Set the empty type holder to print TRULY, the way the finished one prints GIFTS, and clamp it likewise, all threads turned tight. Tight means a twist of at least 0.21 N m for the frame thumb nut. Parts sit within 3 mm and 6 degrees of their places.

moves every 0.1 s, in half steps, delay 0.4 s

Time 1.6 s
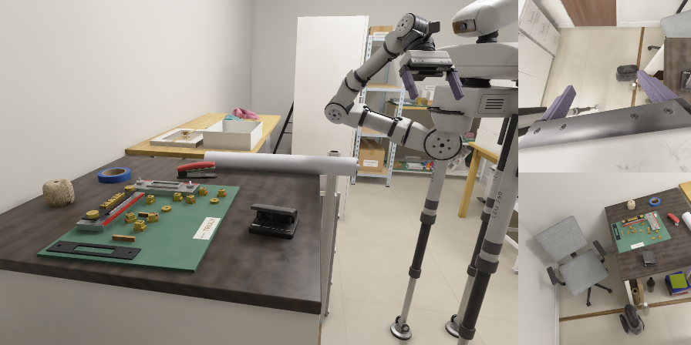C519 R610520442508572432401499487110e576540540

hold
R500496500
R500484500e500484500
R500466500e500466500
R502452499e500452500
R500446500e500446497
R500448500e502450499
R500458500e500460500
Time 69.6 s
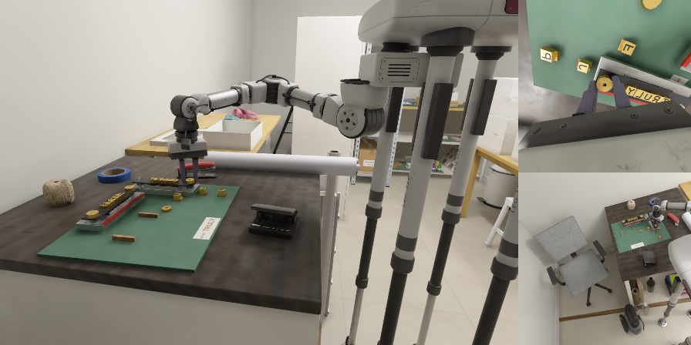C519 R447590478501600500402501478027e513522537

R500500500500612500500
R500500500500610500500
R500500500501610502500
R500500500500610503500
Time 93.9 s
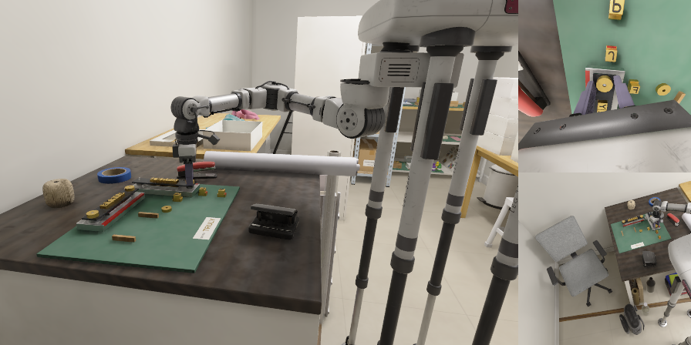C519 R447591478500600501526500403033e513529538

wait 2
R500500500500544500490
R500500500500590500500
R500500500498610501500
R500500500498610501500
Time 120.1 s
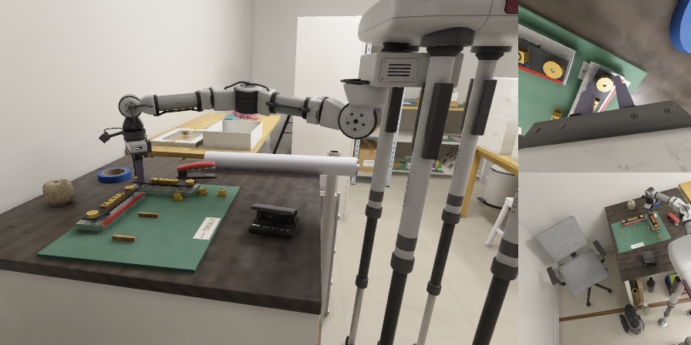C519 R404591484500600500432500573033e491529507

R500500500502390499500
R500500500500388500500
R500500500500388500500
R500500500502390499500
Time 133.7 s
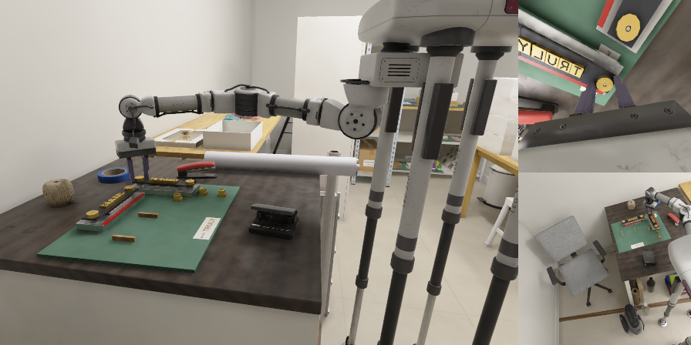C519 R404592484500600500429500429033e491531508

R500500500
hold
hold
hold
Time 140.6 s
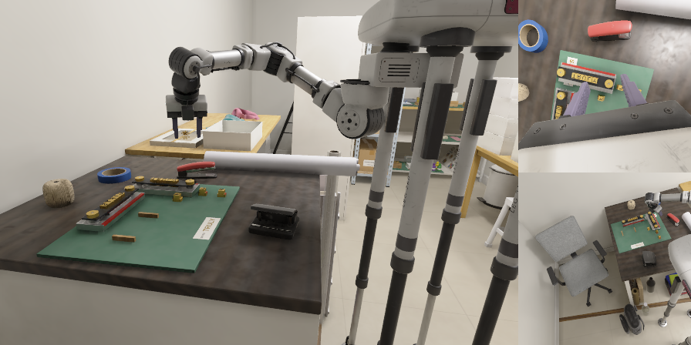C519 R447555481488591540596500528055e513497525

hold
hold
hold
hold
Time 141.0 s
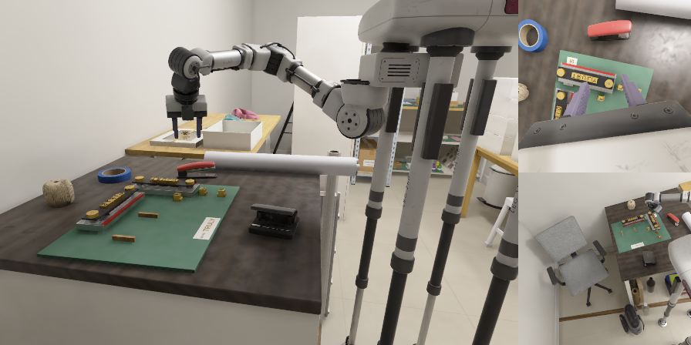C519 R447555481488591540596500528055e513497525

hold
hold
hold
hold
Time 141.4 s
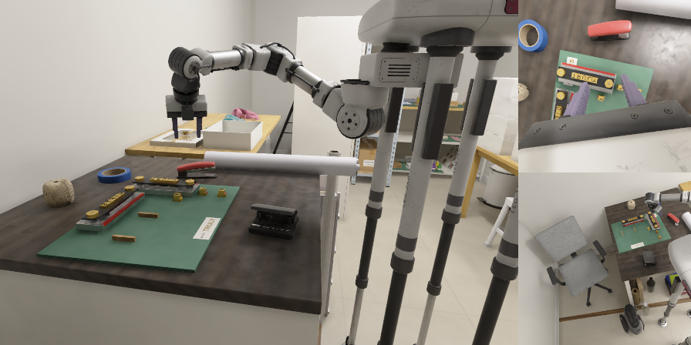C519 R447555481488591540596500528055e513497525

done
